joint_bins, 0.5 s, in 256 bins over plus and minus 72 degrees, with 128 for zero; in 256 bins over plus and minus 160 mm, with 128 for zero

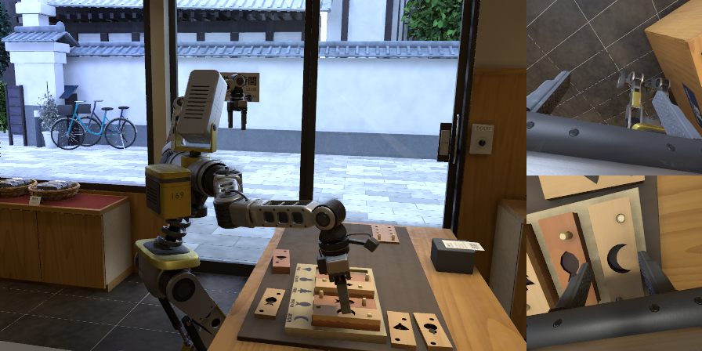R joints 94 121 -82 55 -93 87 -26, 42 -785 923, 17 -14 -98, -65 -76 0, 61. L joints -26 142 40 58 130 -113 7, 432 377 1220, 0 0 -100, 0 -100 0, 110. Torso joints 341. Base. Camera -669 -1504 1403, 55 82 -19, 83 -55 2

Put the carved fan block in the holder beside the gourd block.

128 144 130 187 137 139 124 142 128 128 128 128 128 128 128 255 129 128 128 128
